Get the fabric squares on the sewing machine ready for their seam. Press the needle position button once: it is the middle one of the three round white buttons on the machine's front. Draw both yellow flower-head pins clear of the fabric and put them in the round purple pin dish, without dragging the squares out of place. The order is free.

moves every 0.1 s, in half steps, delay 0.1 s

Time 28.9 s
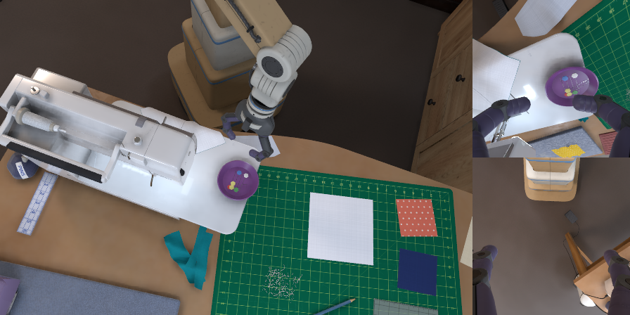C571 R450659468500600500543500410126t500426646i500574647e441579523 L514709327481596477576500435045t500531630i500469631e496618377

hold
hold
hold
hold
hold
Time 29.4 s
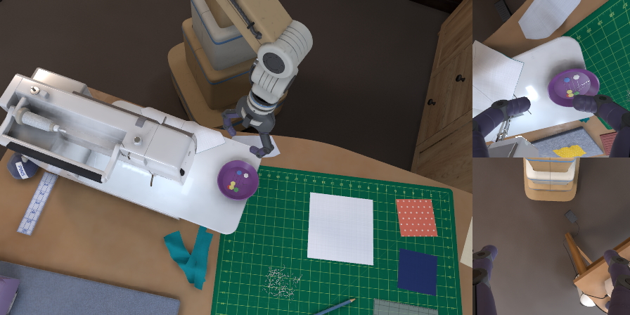C571 R450659468500600500543500410126t500426646i500574647e441579523 L514709328481596478576500435045t500531630i500469631e495617378

hold
hold
hold
hold
hold
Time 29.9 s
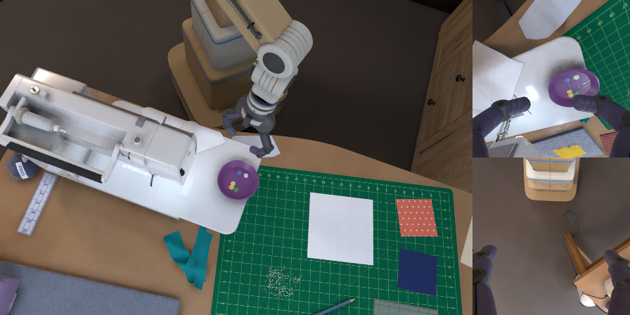C571 R450659468500600500543500410126t500426646i500574647e441579523 L514709328481596478576500435045t500531630i500469631e495617378

done
